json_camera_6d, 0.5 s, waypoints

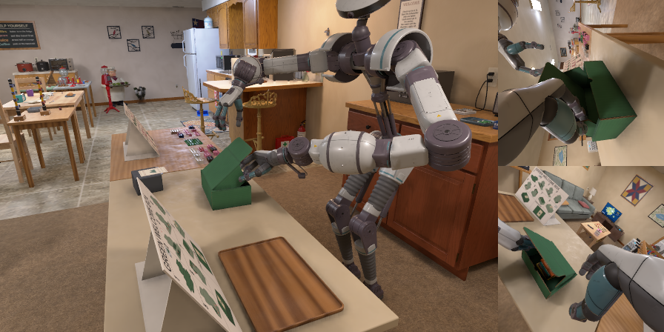R -81 -184 1449, 2 94 34, -72 25 -65, 69, tips 21 13 153, 29 103 154, 5 103 154. L -29 40 1246, -81 58 -9, 41 45 -79, 0, tips 21 -44 152, 30 -60 152, 7 -66 153. Base. Camera 586, -2 -94 -35
{"right": {"position": [-0.081, -0.184, 1.449], "rotation": [0.694, 0.234, -0.681, -0.720, 0.249, -0.648], "gripper": 0.069, "thumb": [0.021, 0.013, 0.153], "index": [0.029, 0.103, 0.154], "middle": [0.005, 0.103, 0.154]}, "left": {"position": [-0.029, 0.040, 1.246], "rotation": [0.422, 0.678, 0.602, 0.408, 0.451, -0.794], "gripper": 0.000, "thumb": [0.021, -0.044, 0.152], "index": [0.030, -0.060, 0.152], "middle": [0.007, -0.066, 0.153]}, "base": [0.000, 0.000, 0.000]}

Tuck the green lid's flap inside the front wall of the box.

{"right": {"position": [-0.105, -0.148, 1.360], "rotation": [0.371, 0.308, -0.876, -0.928, 0.142, -0.343], "gripper": 0.070, "thumb": [0.021, 0.013, 0.153], "index": [0.029, 0.103, 0.154], "middle": [0.005, 0.103, 0.154]}, "left": {"position": [-0.029, 0.041, 1.246], "rotation": [0.424, 0.676, 0.603, 0.407, 0.453, -0.793], "gripper": 0.000, "thumb": [0.034, -0.069, 0.142], "index": [0.028, -0.042, 0.142], "middle": [0.007, -0.060, 0.150]}, "base": [0.000, 0.000, 0.000]}
